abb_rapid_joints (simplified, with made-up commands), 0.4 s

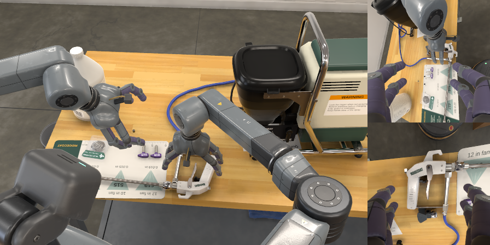R joints 85 26 -95 83 -98 78 134, 625 20 70, 11 1 -99, -25 97 -2, 151, tips 22 -88 176, 22 90 175, -22 88 176, -22 -88 176. L joints 154 75 -138 129 -85 59 -111, 534 158 314, 52 -27 -81, -83 -36 -42, 109, tips 22 64 176, 22 -64 176, -22 -64 176, -22 64 176. Torso joints 764. Camera -63 -275 1090, 61 29 -74, 40 -91 -2
T_ROB_R: MoveAbsJ [85.5,25.5,-94.9,82.7,-98.4,78.5,133.8], v10, fine, tool0;
T_ROB_R: g_MoveTo 151.3;
T_ROB_R: Set_thumb [21.7,-88.1,176.3];
T_ROB_R: Set_index [22.1,90.3,175.2];
T_ROB_R: Set_middle [-22.1,87.9,176.2];
T_ROB_R: Set_ring [-22.1,-87.8,175.9];
T_ROB_L: MoveAbsJ [153.9,75.0,-138.1,129.5,-84.5,59.3,-110.7], v10, fine, tool0;
T_ROB_L: g_MoveTo 108.9;
T_ROB_L: Set_thumb [22.2,64.2,176.1];
T_ROB_L: Set_index [22.1,-63.9,176.0];
T_ROB_L: Set_middle [-22.1,-64.2,176.0];
T_ROB_L: Set_ring [-22.1,64.1,176.0];
Set_torso [764.3];

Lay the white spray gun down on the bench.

T_ROB_R: MoveAbsJ [89.7,31.5,-92.1,90.3,-95.4,83.8,134.6], v200, fine, tool0;
T_ROB_R: Set_thumb [21.7,-87.4,176.4];
T_ROB_R: Set_index [22.1,88.2,176.0];
T_ROB_R: Set_middle [-22.1,87.3,176.3];
T_ROB_R: Set_ring [-22.1,-87.4,176.0];
T_ROB_L: MoveAbsJ [153.9,74.9,-138.1,129.5,-84.5,59.3,-110.7], v10, fine, tool0;
T_ROB_L: g_MoveTo 109.5;
T_ROB_L: Set_thumb [22.2,64.2,175.9];
T_ROB_L: Set_index [22.1,-64.3,176.0];
T_ROB_L: Set_middle [-22.1,-64.3,175.9];
T_ROB_L: Set_ring [-22.1,64.5,176.0];
